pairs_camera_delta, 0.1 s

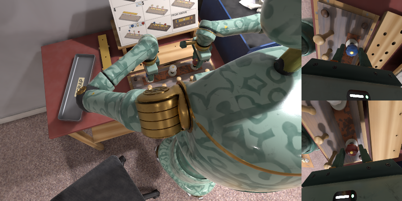R 225 -191 933, 2 38 92, -24 -89 38, 43. L -7 -125 912, 2 39 92, -32 -87 37, 43. Base. Camera 865, -3 -38 -92

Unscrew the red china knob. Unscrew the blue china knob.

R: position x=+0 y=+0 z=+1 rotation rx=+0.0 ry=+0.3 rz=+0.7 | L: position x=+0 y=+0 z=+0 rotation rx=-0.1 ry=+0.1 rz=+0.5 | base forward=+0 left=+0 turn_left=+0.0
